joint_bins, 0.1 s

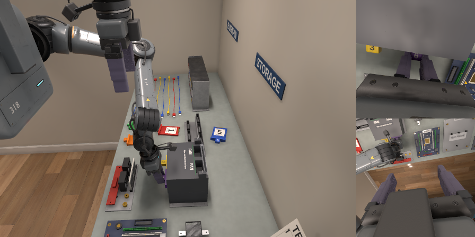R joints 167 14 -135 115 -39 59 -172, 382 -88 597, 0 0 -100, 0 -100 0, 94. L joints 75 14 -116 96 -60 -29 -10, 411 46 95, 21 0 -98, 0 -100 0, 23. Torso joints 686. Base. Camera 496 -559 806, 0 82 -58, 100 -2 -4

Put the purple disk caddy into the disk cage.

128 128 128 128 128 128 128 255 128 128 128 127 128 129 127 37 128 128 128 128
